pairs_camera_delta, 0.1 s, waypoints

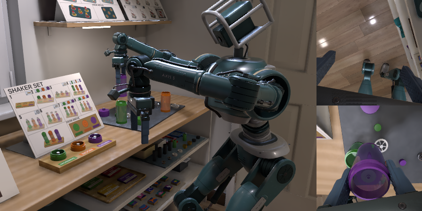R -192 -132 1638, -1 96 29, 28 -27 92, 57. L -59 84 988, -1 96 28, -33 -27 91, 110. Base. Camera 558, 1 -96 -28

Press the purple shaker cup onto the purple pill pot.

R: position x=-15 y=+18 z=-53 rotation rx=-0.3 ry=-0.6 rz=+0.2 grip=-10 | L: position x=+0 y=+1 z=+0 | base forward=+0 left=+0 turn_left=+0.0
